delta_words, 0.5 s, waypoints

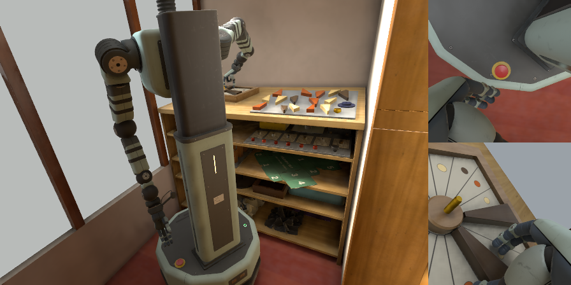R 74 294 1575, 1 100 0, -90 1 43, 47, tips 12 10 105, 20 69 105, 5 69 106, -9 34 55. L -259 725 714, 49 39 -78, 21 -92 -32, 81, tips 13 10 103, 18 -89 104, 3 -90 105, -11 -90 102. Base. Camera 1144, -4 40 91, 99 10 0

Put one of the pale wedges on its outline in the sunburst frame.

R right 19 up 53 near 34 open 1t500501500i500500500m500500500r500500500 L right 0 B500500500
